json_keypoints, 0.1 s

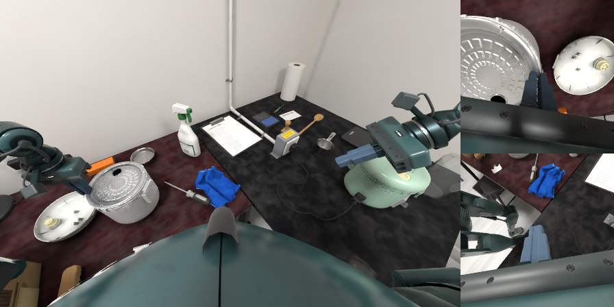R 336 -287 296, 11 70 -71, 99 -17 -1, 0. L 362 428 165, 0 0 -100, -14 99 0, 4. Base. Head -2 47. Camera 109 -3 584, 68 -3 -74, -4 -100 0
{"right": {"points": [322.3, -370.6, 380.6, 326.0, -285.4, 295.7, 345.7, -288.7, 295.6]}, "left": {"points": [361.9, 427.2, 284.9, 360.3, 439.6, 164.9, 363.8, 415.8, 164.8]}, "base": [0.0, 0.0, 0.000], "head": [-0.044, 0.827]}

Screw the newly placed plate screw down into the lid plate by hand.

{"right": {"points": [322.2, -370.8, 380.5, 324.4, -285.2, 295.6, 347.2, -289.1, 295.5]}, "left": {"points": [361.5, 426.1, 284.8, 366.1, 444.1, 165.0, 358.0, 411.0, 164.6]}, "base": [0.0, -0.1, 0.000]}
